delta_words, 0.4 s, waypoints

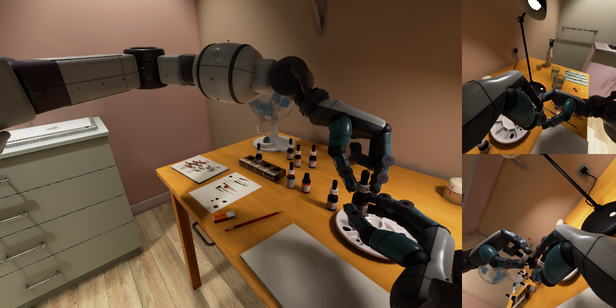R 225 265 315, -26 1 97, 97 -1 26, 24, tips 21 35 153, 34 80 154, 9 79 155. L 222 218 331, -9 81 -58, -99 1 17, 5, tips 23 -40 153, 24 -74 155, 9 -56 78. Base. Camera 410, -3 40 91, 100 7 0

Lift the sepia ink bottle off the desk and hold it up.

R tipaway 0 close 6t500506499i499497500m500495499 L right 0 close 5t502486496i502514495m500500500 B500500500
